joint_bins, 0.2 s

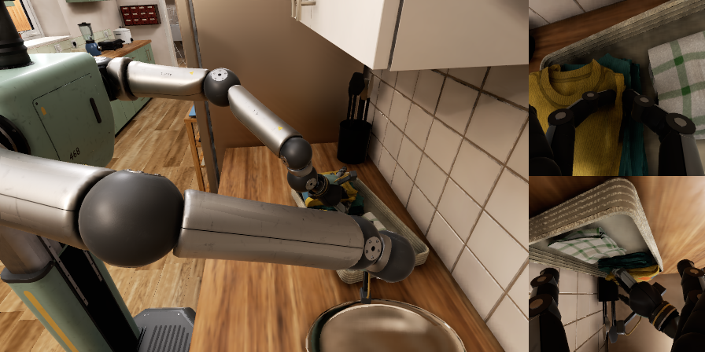R joints 94 23 -130 51 -12 53 -17, 738 -112 1013, 8 71 -70, -99 11 0, 126, tips 0 -75 145, 23 102 129, 0 74 147, -23 103 129. L joints 89 -2 -120 53 -66 -33 -126, 773 118 975, 64 41 -65, 9 -88 -46, 4, tips 0 14 143, 23 -97 134, 0 -8 143, -23 -95 135. Torso joints 820. Base. Camera 547 -572 1524, -3 84 -55, 100 0 -4

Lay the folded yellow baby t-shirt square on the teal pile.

128 128 128 128 128 128 128 255 128 128 128 128 128 128 128 128 128 128 128 128 130 135 131 137 132 130 130 5 128 128 129 128 132 131 128 126 129 128 131 130 128 128 128 128
